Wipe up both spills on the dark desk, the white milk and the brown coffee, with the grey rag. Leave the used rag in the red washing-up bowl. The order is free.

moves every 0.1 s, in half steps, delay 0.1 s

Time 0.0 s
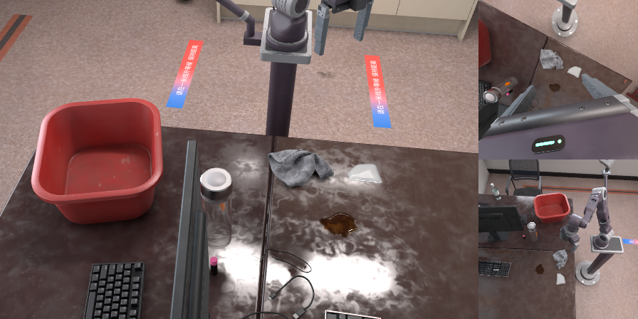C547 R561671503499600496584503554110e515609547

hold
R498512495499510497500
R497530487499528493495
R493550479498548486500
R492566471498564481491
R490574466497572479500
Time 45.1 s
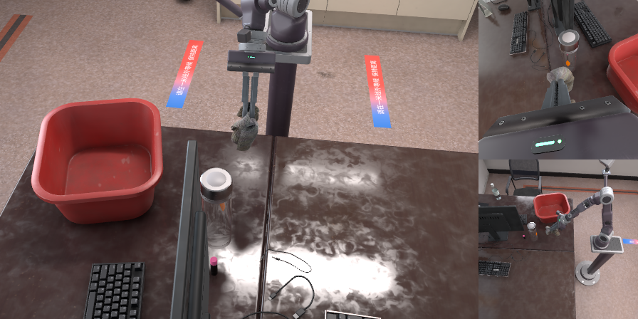C547 R509705477496578438400500507005e523604554

hold
hold
hold
hold
hold
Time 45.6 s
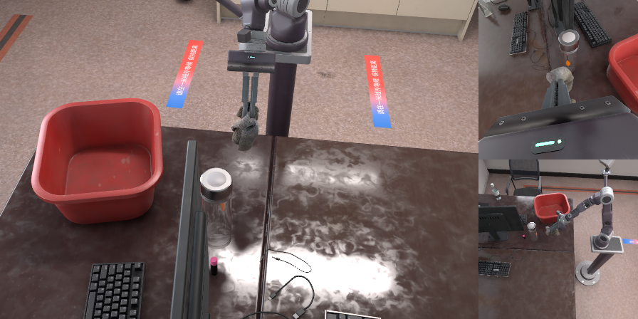C547 R509705477496578438400500507005e523604554

hold
hold
hold
hold
hold
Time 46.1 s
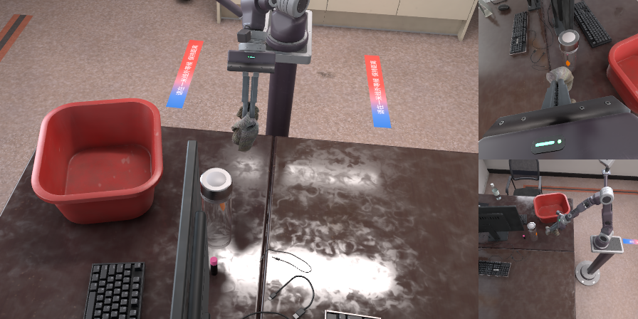C547 R509705477496578438400500507005e523604554

hold
hold
hold
hold
hold
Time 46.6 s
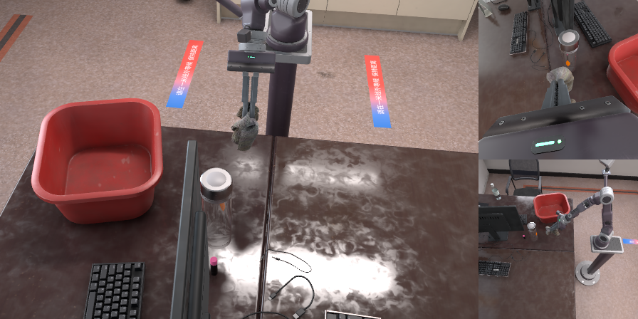C547 R509705477496578438400500507005e523604554

hold
hold
hold
hold
hold
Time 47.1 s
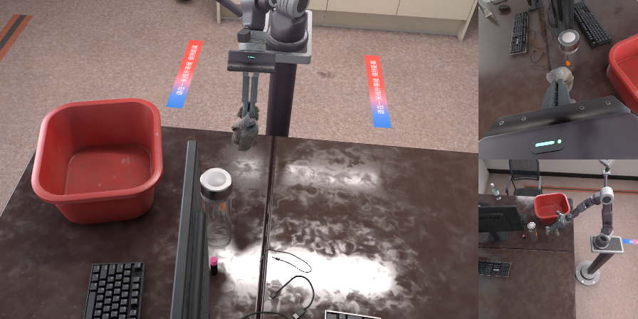C547 R509705477496578438400500507005e523604554

hold
hold
hold
hold
hold
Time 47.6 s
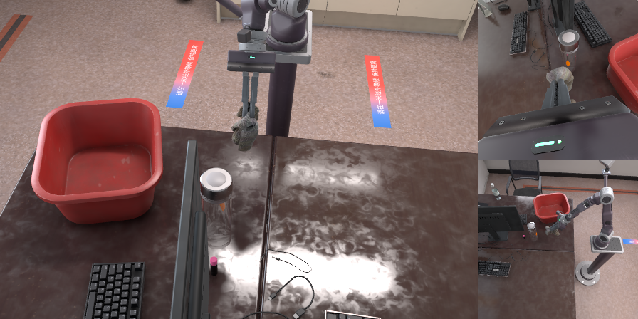C547 R509705477496578438400500507005e523604554

hold
hold
hold
hold
hold
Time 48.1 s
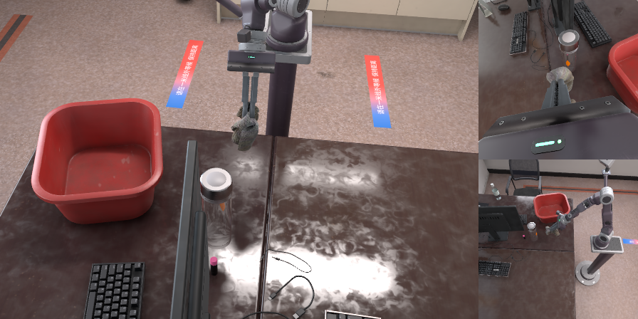C547 R509705477496578438400500507005e523604554

hold
hold
R474494503499506502500
R445486504499514502500
R414478506500522500500
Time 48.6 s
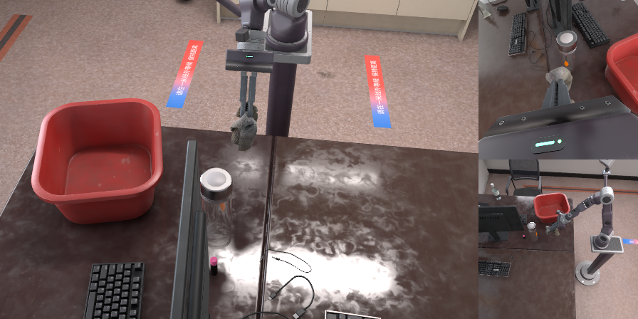C547 R504704477493578438401500511005e523604555

R396474506500526500500
R386474505497526501500
R382478503497526501500
R383482502499526502500
R383484497499524502500
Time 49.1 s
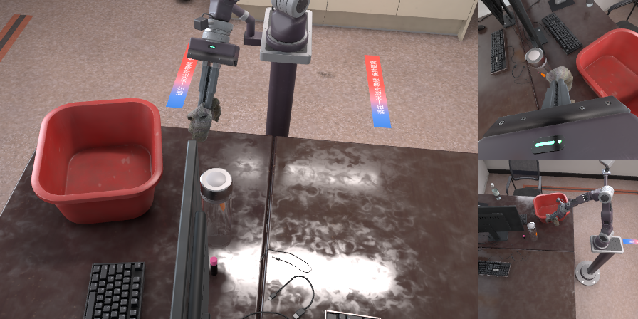C547 R479698478482578439404501529005e520605555

R384488495498522504500
R381492492498520504500
R382496490499520502500e459530462
R384500486499518502500e456536458
R384504486499516502500e449542459
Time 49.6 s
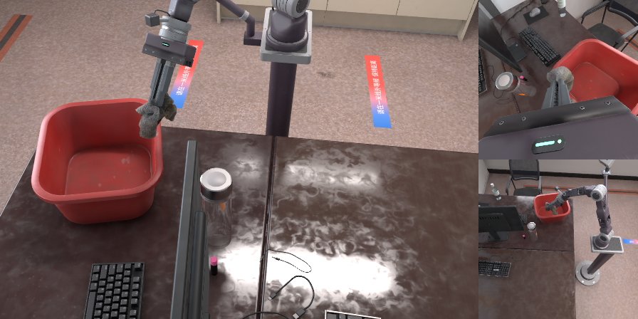C547 R450696477472577443411500545005e511610548

R384508486498516504500
R388520486497516501500
R393536486499516502500
R403558487499514502500
R419576488499512502500
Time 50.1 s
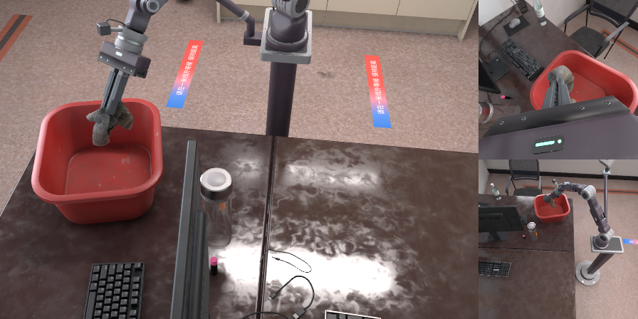C547 R420703474464577448418500557005e493626536

R435592492500508500500
R450604493500506500500
R464610495500504500500
R471614495503504499500
R475614496
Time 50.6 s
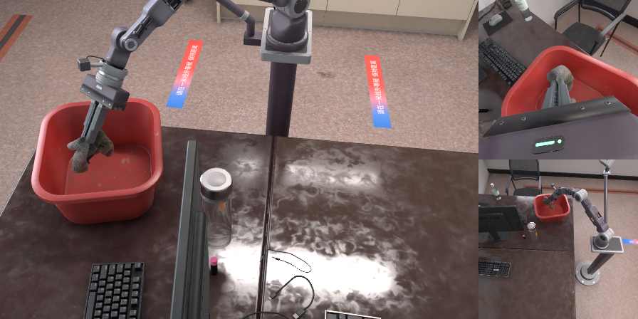C547 R408725473462578450420500560005e483641532

R478614496501504498500
R481612497
R486606497500502500500
R492590498
R498568499
